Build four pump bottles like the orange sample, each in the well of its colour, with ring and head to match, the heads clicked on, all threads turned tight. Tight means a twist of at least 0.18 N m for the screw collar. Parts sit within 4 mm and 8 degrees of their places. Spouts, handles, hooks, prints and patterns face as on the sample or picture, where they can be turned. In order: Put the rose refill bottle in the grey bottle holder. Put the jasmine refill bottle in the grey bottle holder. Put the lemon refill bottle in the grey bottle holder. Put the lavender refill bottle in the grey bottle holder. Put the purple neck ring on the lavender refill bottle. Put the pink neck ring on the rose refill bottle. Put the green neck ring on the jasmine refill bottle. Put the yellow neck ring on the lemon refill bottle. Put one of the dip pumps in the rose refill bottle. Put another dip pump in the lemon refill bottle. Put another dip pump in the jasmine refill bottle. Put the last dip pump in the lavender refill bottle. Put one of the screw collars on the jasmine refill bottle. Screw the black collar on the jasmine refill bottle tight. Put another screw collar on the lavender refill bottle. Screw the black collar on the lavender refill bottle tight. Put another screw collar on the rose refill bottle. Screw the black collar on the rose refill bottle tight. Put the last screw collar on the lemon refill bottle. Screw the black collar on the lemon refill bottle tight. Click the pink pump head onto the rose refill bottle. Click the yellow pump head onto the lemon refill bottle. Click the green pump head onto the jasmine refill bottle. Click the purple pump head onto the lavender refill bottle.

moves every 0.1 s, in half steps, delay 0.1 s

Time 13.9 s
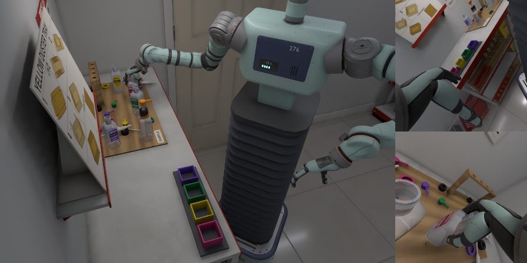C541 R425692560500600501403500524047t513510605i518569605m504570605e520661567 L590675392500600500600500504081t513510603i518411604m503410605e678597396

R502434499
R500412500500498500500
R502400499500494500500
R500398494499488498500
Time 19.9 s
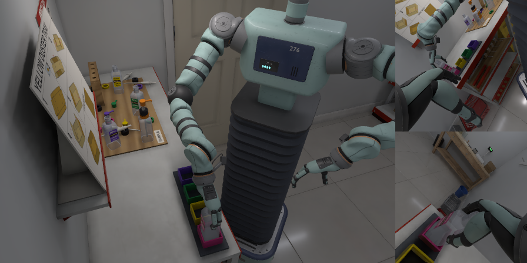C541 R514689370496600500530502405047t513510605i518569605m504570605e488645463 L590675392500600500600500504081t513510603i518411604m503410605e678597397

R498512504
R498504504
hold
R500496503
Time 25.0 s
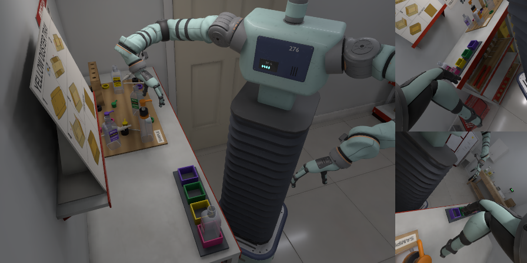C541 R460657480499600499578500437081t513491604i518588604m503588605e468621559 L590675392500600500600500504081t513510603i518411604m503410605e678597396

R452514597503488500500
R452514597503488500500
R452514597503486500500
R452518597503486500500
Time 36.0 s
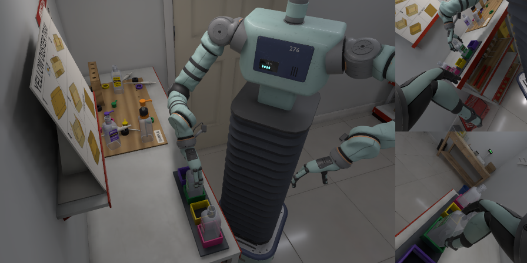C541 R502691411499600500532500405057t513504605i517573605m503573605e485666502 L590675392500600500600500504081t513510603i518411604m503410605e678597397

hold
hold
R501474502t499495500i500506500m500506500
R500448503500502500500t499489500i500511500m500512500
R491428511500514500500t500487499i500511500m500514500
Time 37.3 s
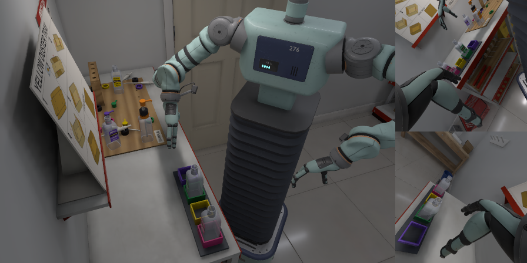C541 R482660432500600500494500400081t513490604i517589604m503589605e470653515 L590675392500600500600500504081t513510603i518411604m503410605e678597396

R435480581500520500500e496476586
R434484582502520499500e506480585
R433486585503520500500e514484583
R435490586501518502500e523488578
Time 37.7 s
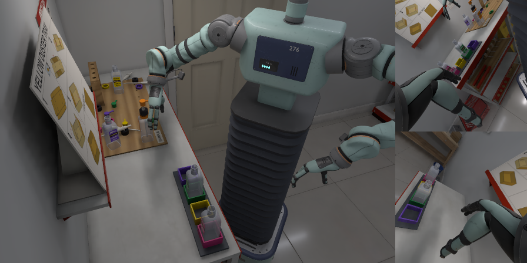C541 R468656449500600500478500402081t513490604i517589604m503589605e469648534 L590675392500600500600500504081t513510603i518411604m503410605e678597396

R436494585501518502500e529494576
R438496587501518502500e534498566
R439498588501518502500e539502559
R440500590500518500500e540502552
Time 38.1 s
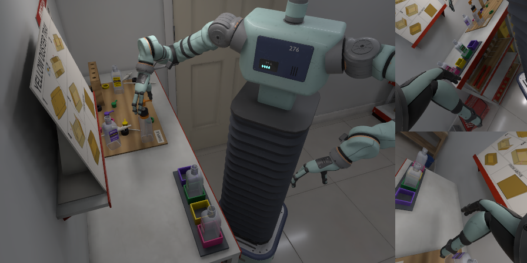C541 R454655468500600499465499406081t513490604i517589604m503589605e476647550 L590675392500600500600500504081t513510603i518411604m503410605e678597396

R441500591502518499500e539502545
R441502591503518500500e537504539
R443504593501516502500e535504534
R444506594501516502500e533504529
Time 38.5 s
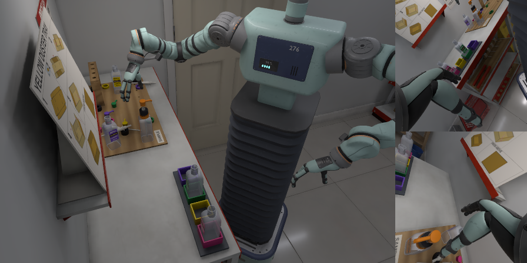C541 R441655488500600500453500412081t513490604i517589604m503589605e484648560 L590675392500600500600500504081t513510603i518411604m503410605e678597396

R446508593501518502500e530502525
R447508594501518502500e526502520
R448510596501518502500e522504516
R451510596501518502500e519502513
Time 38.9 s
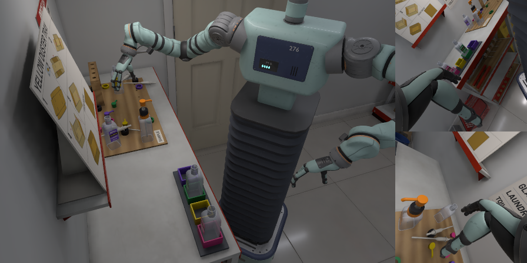C541 R429657508500600499442499419081t513490604i517589604m503589605e491649566 L590675392500600500600500504081t513510603i518411604m503410605e678597396

R454510596503518500500e514500509
R454512596503518500500
R454514596501518502500
R457514596501520502500
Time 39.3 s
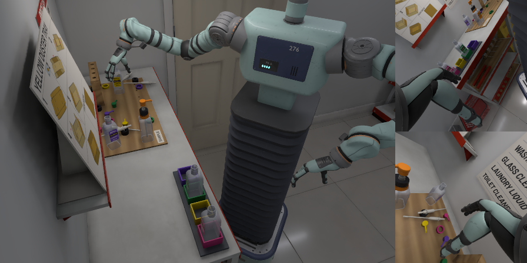C541 R419660529500600500431500427081t513490604i517589604m503589605e494649568 L590675392500600500600500504081t513510603i518411604m503410605e678597396

R458516598501520502500e497498500
R459518599501520502500e492498497
R461518598501522502500e487492498
R464518598503524500500e486488499
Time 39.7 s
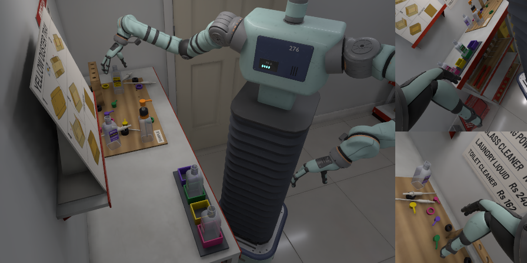C541 R409664551500600499421499438081t513490604i517589604m503589605e493648568 L590675392500600500600500504081t513510603i518411604m503410605e678597396

R465520600503524500500
R465522600501528502500
R468524597501532502500
R473524582503532500500
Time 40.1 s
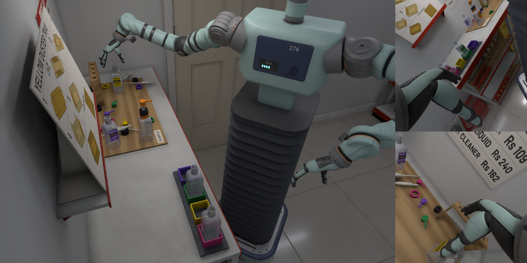C541 R401668572500600498411499455081t513490604i517589604m503589605e489644568 L590675392500600500600500504081t513510603i518411604m503410605e678597396

R482522564503532500500
R490518540504528502500
R496510520504520502500
R501504507501510502500
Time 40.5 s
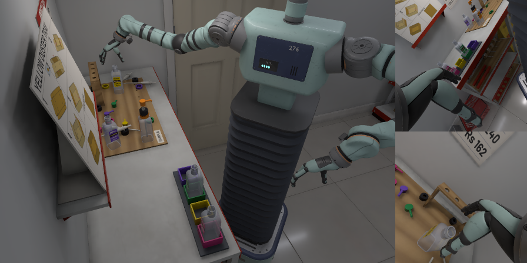C541 R397673584500600499403500475081t513490604i517589604m503589605e486641568 L590675392500600500600500504081t513510603i518411604m503410605e678597396

R503500503501504502500
hold
hold
hold
hold
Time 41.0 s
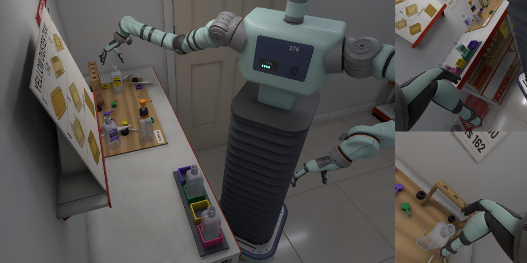C541 R397674585499600500402499478081t513490604i517589604m503589605e487642568 L590675392500600500600500504081t513510603i518411604m503410605e678597396

R503496497
R505496496
hold
hold
hold
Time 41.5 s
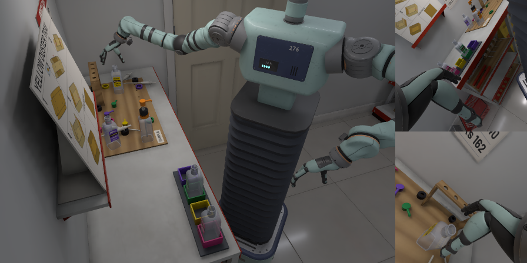C541 R398674584499600500402499478081t513490604i517589604m503589605e488642568 L590675392500600500600500504081t513510603i518411604m503410605e678597396

R500520500499500498500t500504501i500495501m500495500
R501544502
R503556500t500506501i500495501
R502562499t500506500i500495500m500495500
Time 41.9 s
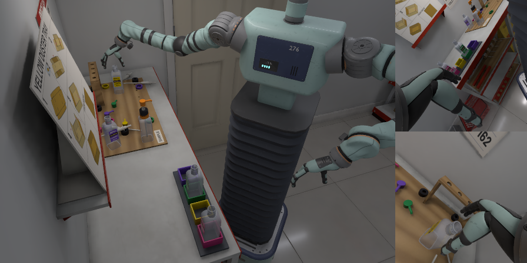C541 R398680585500600499402500478078t513494604i517584605m503585605e487643567 L590675392500600500600500504081t513510603i518411604m503410605e678597396

R503554500m500495500
R503540500t499504500i500496500m500495500
R502520499t499505500i500496500m500495500
Rt500505500i500496500m500495500
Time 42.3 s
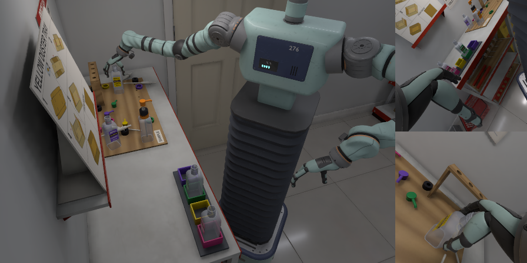C541 R398692585500600499402500478067t513499605i517579606m503580605e487646564 L590675392500600500600500504081t513510603i518411604m503410605e678597396

Rt500505500m500495500
Rt500504500i501496500m500495500
Rt500505500i501496500m500495500
Ri500496500m500495500
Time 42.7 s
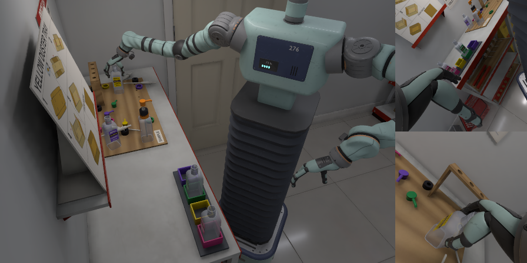C541 R398692585500600499402500478057t513505605i518574606m503574605e487646564 L590675392500600500600500504081t513510603i518411604m503410605e678597396

Rt500504500i500496500m500495500
Rt500504500i500496500m500495500
Rt500499500i500496500m500499500
Ri500495500m500501500
Rt500502500i500499500m500499500
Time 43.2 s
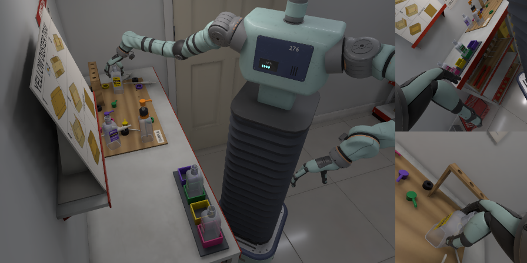C541 R398692585500600499402500478050t513507605i518570606m503569606e487646564 L590675392500600500600500504081t513510603i518411604m503410605e678597396

Rt500508500i500498500m500497500
Rt501513499i500496499m500495499
Rt501513499i500495499
Ri500493499m500495499
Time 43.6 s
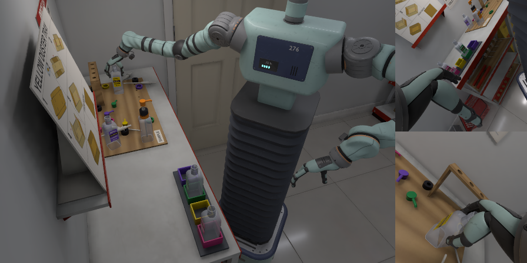C541 R398692585500600499402500478048t513509605i518569605m503569605e487646564 L590675392500600500600500504081t513510603i518411604m503410605e678597396

Rm500494499
Rt500511499
hold
R502494499
R502478499
R502458499500496500500
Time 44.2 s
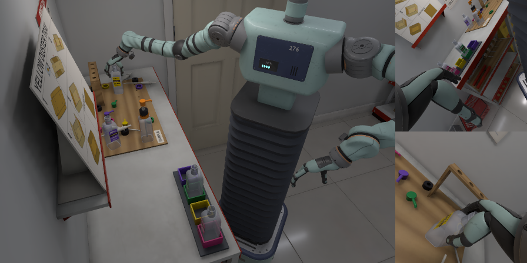C541 R398692585500600499402500478047t513509604i518568605m503568605e487646564 L590675392500600500600500504081t513510603i518411604m503410605e678597396

R502440490500488500500
R503428476500480500500e495486507
R506424452500474500500
R509426428500472500500
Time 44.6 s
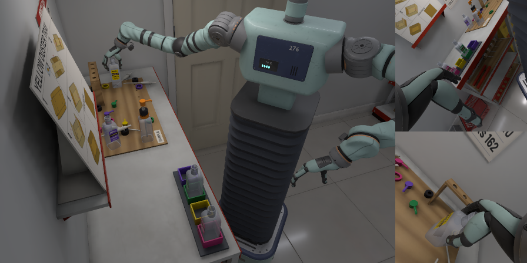C541 R398678581500600500405500468047t513509604i518568605m503568605e487644566 L590675393500600500600500504081t513510603i518411604m503410605e678597396

R510434414499472498500
R513442406499474498500
R515448402499476498500
R518454399499478498500
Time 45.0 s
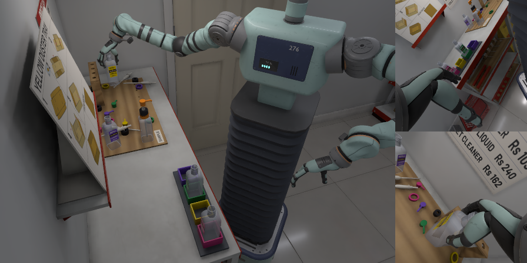C541 R400665562500600500414500449047t513509604i518568605m503568605e487644566 L590675392500600500600500504081t513510603i518411604m503410605e678597396

R520458398497480500500
R521462397497482500500e491502489
R524464397497482500500e487502488
R527466397497482500500e485496489
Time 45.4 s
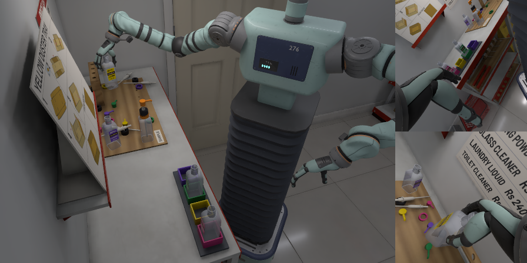C541 R404657539500600501422500437047t513509604i518568605m503568605e486643565 L590675392500600500600500504081t513510603i518411604m503410605e678597396

R531468396499482498500e484492490
R533470394499482498500e481490487
R534474399497484500500e478490484
R537472399497484500500e477488483
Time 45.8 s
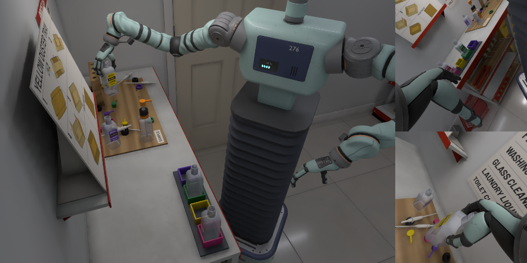C541 R410650517500600501431501428047t513509604i518568605m503568605e482642563 L590675392500600500600500504081t513510603i518411604m503410605e678597396

R541476398499484498500e473486481
R544478398499484498500e470484478
R546478401497484500500e471486473
R548478403497484500500e470486468
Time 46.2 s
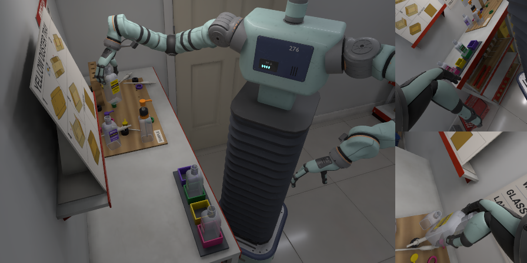C541 R419646494500600501440501420047t513509604i518568605m503568605e476639559 L590675392500600500600500504081t513510603i518411604m503410605e678597396

R550480403497484500500
R553484403497484500500
R557484405499484498500
R559486406499484498500e466480452
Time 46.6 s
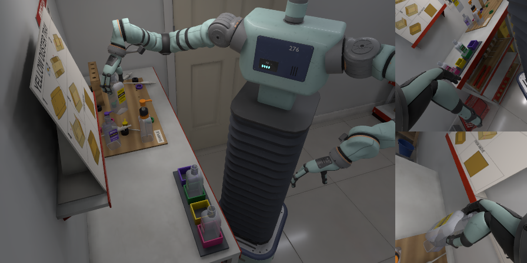C541 R430643473500600501450501413047t513509604i518568605m503568605e469634552 L590675392500600500600500504081t513510603i518411604m503410605e678597396

R561488409497484500500e470488444
R564488409497484500500e471488443
R566490411497484500500e472486434
R568492414499484498500e475490429
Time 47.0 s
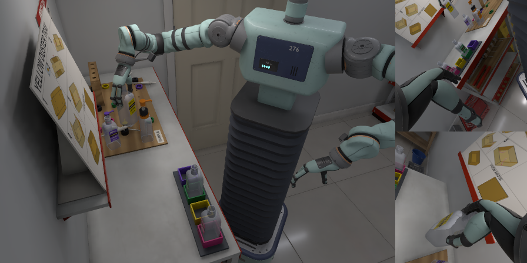C541 R443641452500600501461501408047t513509604i518568605m503568605e461630540 L590675392500600500600500504081t513510603i518411604m503410605e678597396

R572494416499484498500e481500424
R574496417496482498500
R575500419496482498500
R578502422497482500500e500516412
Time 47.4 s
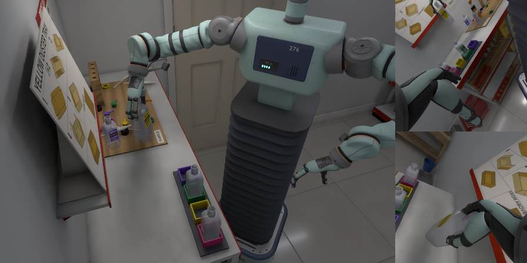C541 R458641433500600501473501404047t513509604i518568605m503568605e457629524 L590675392500600500600500504081t513510603i518411604m503410605e678597396

R579504423499482498500e508520408
R582508423499482498500e515520407
R581512426497482500500e521522412
R584516429497480500500e528524417
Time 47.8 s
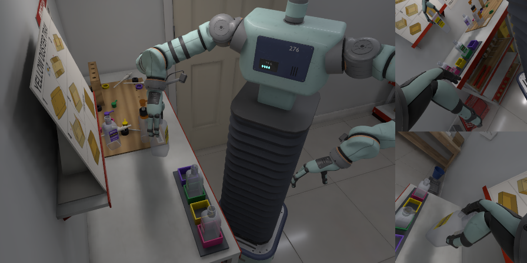C541 R475643416500600501486501401047t513509604i518568605m503568605e458632504 L590675392500600500600500504081t513510603i518411604m503410605e678597396

R585522433499478498500e537526420
R582528436499478498500t499511499m501495499e542528426
R582538439497476500500e547532435
R579546444497474500500e549536444
